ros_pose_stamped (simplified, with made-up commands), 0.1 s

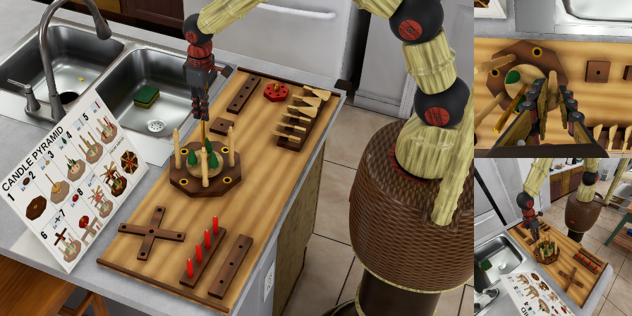R 667 -46 178, 0 0 -100, 1 -100 0, 15. Base. Camera 94 1247 1385, 24 -67 -70, -94 -34 0
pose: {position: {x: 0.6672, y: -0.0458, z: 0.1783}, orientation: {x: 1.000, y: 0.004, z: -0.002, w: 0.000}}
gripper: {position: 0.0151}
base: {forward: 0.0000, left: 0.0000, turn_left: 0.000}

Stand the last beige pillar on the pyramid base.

pose: {position: {x: 0.6680, y: -0.0464, z: 0.1735}, orientation: {x: 1.000, y: 0.004, z: -0.001, w: 0.000}}
gripper: {position: 0.0005}
